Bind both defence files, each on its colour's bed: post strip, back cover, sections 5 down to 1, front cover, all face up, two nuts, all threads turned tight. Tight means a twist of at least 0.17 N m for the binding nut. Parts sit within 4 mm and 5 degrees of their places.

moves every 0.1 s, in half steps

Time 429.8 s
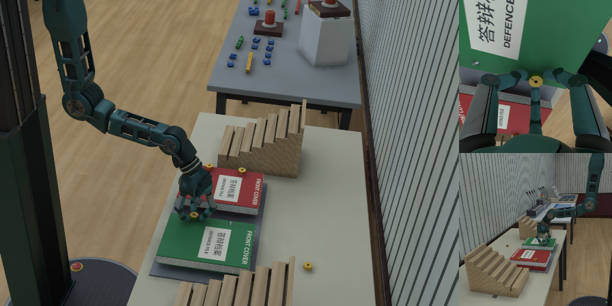C535 R494771559499600500407500537033t500475652i521512652m479512652e416694582

hold
R498500501500508500500i499500500
R498500501500520500500t500504500i496498500m503498500
R498500501500538500500
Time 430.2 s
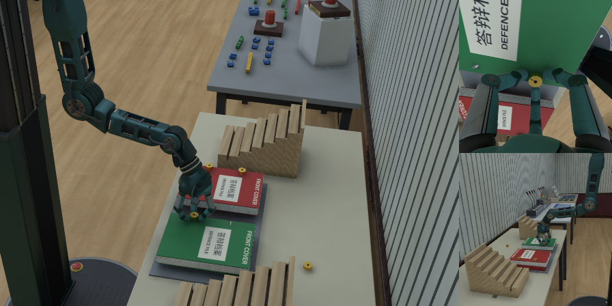C535 R494771559499600500411500546030t500476652i520511652m480512652e416694582

R500500500500558500500t500504500i496498500m503498500
R502500499500580500500i499500500m501499500
R502500499500594500500t500506498i491495496m508495497
R503500501500606500500t500502500i498499500m501499500
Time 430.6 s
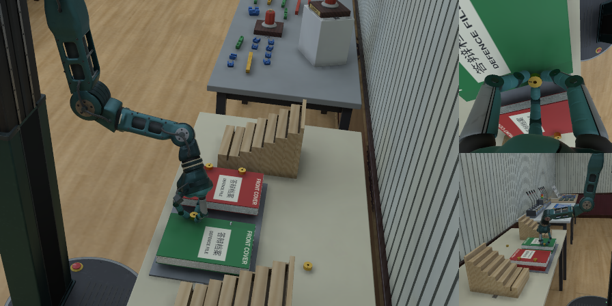C535 R493771559499600500452499588021t500481652i515509651m483510652e421694582

R503500501500616500500t500505498i492496497m507496497
R502500499500622500500t500511495i486492493m514492492
R502500499498622501500t500516492i481489488m520489488
R502500499499622503500t500513493i483490489m517490490
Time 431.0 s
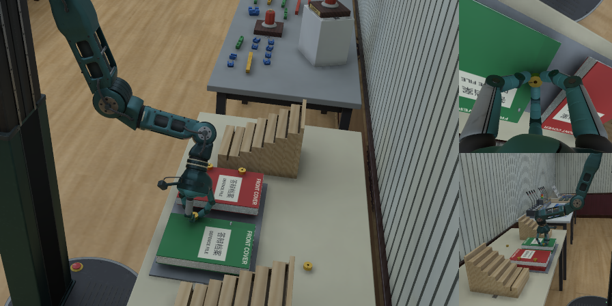C535 R494771559500600500536500593018t500482651i515509651m485509651e436691581

R500498500501624502500t500512494i484491490m515491491
R500498500500624500500t500511495i485491491m514492492
R500498500500622500500
R500498500500622500500i484491491m515491492
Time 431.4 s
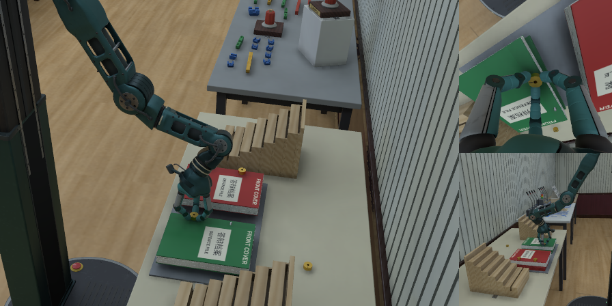C535 R494771559500600500595500531018t500482651i515509651m485509651e451684577

R500498500500622500500
R500498500500622500500
R500498500500622500500
R500498500502622499500t500511495i485491491m514492492
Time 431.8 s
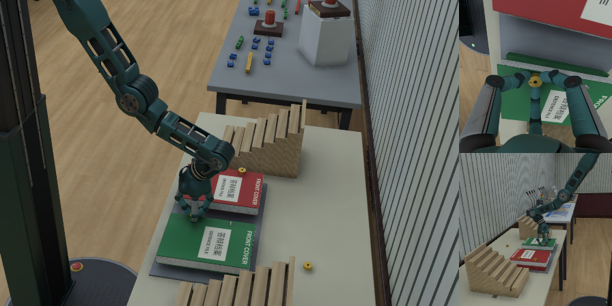C535 R494771559499600499584500446019t500482651i515508651m485509651e454682569

R499500498502622499500
R500500500500622500500t500510495i486492492
R500498500500622500500m513492493
R500498500499622498500
